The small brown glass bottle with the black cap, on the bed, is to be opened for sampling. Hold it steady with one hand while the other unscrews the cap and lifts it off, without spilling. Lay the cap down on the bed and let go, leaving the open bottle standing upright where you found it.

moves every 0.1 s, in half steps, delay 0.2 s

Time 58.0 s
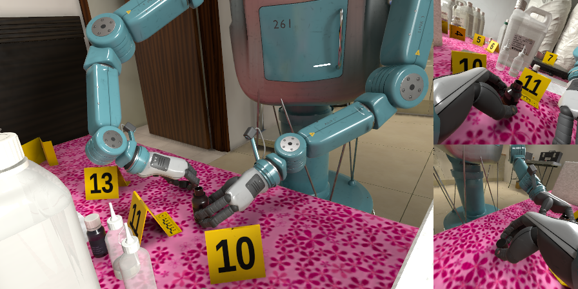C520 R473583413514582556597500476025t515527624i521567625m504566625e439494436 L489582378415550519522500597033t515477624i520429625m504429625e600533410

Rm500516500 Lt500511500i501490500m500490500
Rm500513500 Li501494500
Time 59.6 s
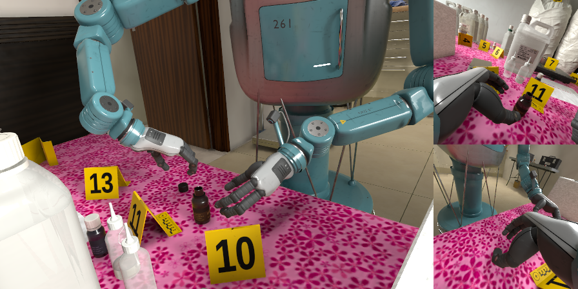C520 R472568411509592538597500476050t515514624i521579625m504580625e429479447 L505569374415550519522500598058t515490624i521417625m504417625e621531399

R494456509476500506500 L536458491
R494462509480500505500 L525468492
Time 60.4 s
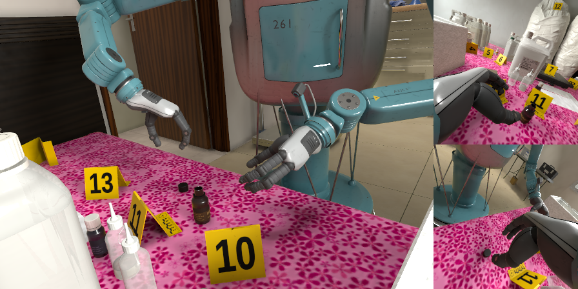C520 R469555412503599514597500476050t515514624i521579625m504579625e426470465 L514559372415550519522500597058t515490624i521417625m504417625e631527392

R500500500
hold
hold
R500500500498500499500
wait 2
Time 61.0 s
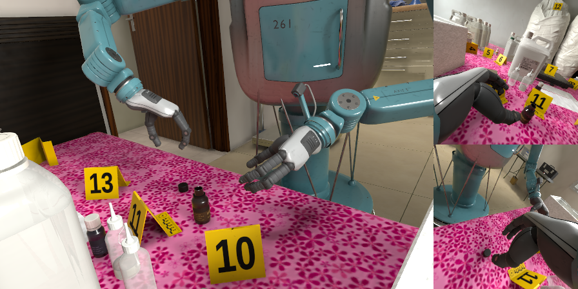C520 R469555412503599514597500476050t515514624i521579625m504579625e426470465 L514559372415550519522500597058t515490624i521417625m504417625e631527392

hold
hold
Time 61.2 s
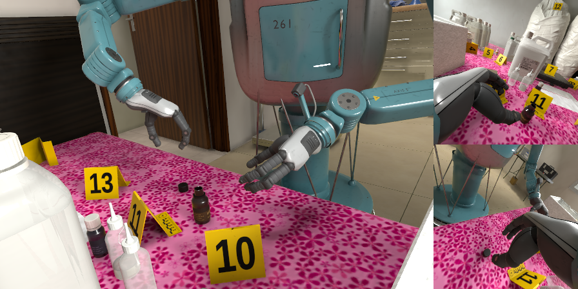C520 R469555412503599513597500476050t515514624i521579625m504579625e426470465 L514559372415550519522500597058t515490624i521417625m504417625e631527392

hold
hold
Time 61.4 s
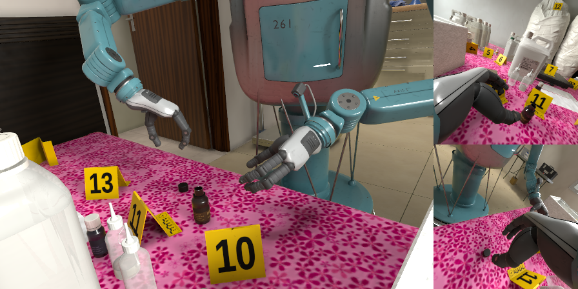C520 R469555412503599513597500476050t515514624i521579625m504579625e426470465 L514559372415550519522500597058t515490624i521417625m504417625e631527392

hold
hold
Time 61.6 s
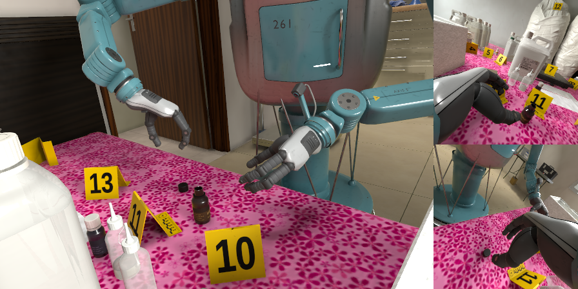C520 R469555412503599513597500476050t515514624i521579625m504579625e426470465 L514559372415550519522500597058t515490624i521417625m504417625e631527392

hold
hold
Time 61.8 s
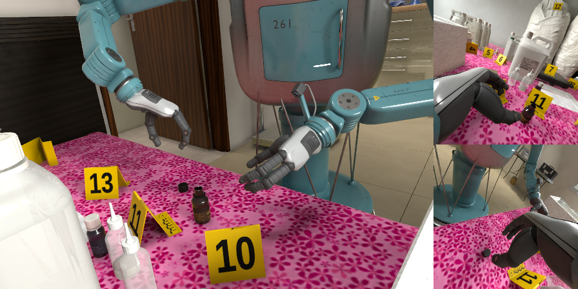C520 R469555412503599513597500476050t515514624i521579625m504579625e426470465 L514559372415550519522500597058t515490624i521417625m504417625e631527392

done
